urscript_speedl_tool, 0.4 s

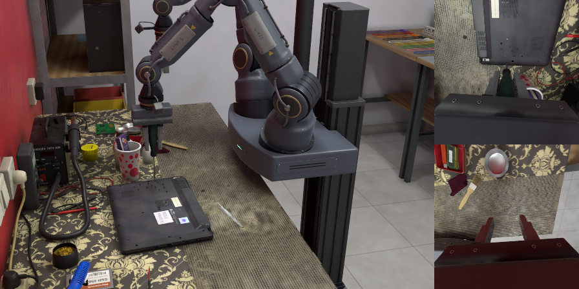R -186 515 1838, 0 100 0, -24 0 97, 50. L -179 611 1358, 0 100 0, -97 0 -24, 26. Base. Camera 747, 0 41 91, 100 -1 0

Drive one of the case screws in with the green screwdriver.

speedl(in_tool([0.000, 0.000, 0.000, 0.00, 0.00, 0.00]), a=5) # right
rq_move(138) # right
speedl(in_tool([0.001, -0.001, 0.005, 0.00, 0.00, 0.00]), a=5) # left
rq_move(255) # left
set_base([0.000, 0.000, 0.000])
